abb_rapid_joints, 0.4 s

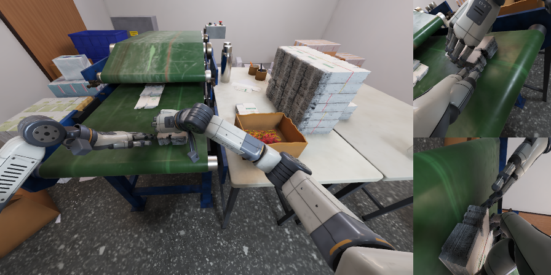R joints 63 10 -59 94 -142 62 144, 541 105 33, 76 -1 -65, 1 100 0, 96, tips 14 -15 122, 21 111 121, 4 104 125, -13 98 122, -28 99 105. L joints 29 63 -12 113 85 -79 -1, 417 229 -1, -8 -13 -99, -83 56 -1, 30, tips 56 -104 74, 27 -144 97, 5 -154 102, -18 -145 97, -40 -123 85. Torso joints 380. Camera 122 -4 376, 72 -3 -69, -5 -100 0
T_ROB_R: MoveAbsJ [63.2,10.3,-58.6,94.0,-142.1,61.7,143.6], vmax, fine, tool0;
T_ROB_R: g_MoveTo 96.0;
T_ROB_R: Set_thumb [14.3,-14.7,122.0];
T_ROB_R: Set_index [21.3,110.5,121.3];
T_ROB_R: Set_middle [3.8,103.9,125.1];
T_ROB_R: Set_ring [-12.5,98.2,121.5];
T_ROB_R: Set_little [-27.9,98.6,105.4];
T_ROB_L: MoveAbsJ [28.8,63.1,-12.3,112.8,84.7,-78.6,-1.0], vmax, fine, tool0;
T_ROB_L: g_MoveTo 30.1;
T_ROB_L: Set_thumb [55.6,-103.5,74.5];
T_ROB_L: Set_index [26.7,-143.6,96.5];
T_ROB_L: Set_middle [4.8,-153.7,101.6];
T_ROB_L: Set_ring [-17.5,-145.1,97.4];
T_ROB_L: Set_little [-40.0,-122.7,85.4];
Set_torso [380.2];

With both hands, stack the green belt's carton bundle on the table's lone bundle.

T_ROB_R: MoveAbsJ [63.2,10.2,-58.7,93.8,-142.1,61.5,143.5], vmax, fine, tool0;
T_ROB_R: g_MoveTo 84.2;
T_ROB_R: Set_thumb [16.5,23.3,125.5];
T_ROB_R: Set_index [20.9,90.0,126.2];
T_ROB_R: Set_middle [3.7,86.5,124.8];
T_ROB_R: Set_ring [-12.5,100.5,121.4];
T_ROB_R: Set_little [-27.9,99.6,104.4];
T_ROB_L: MoveAbsJ [30.0,61.9,-13.6,113.6,83.4,-78.9,0.6], vmax, fine, tool0;
T_ROB_L: g_MoveTo 30.2;
T_ROB_L: Set_thumb [55.8,-103.2,74.2];
T_ROB_L: Set_middle [4.8,-153.7,101.7];
T_ROB_L: Set_ring [-17.4,-144.5,98.1];
T_ROB_L: Set_little [-40.1,-122.5,85.2];
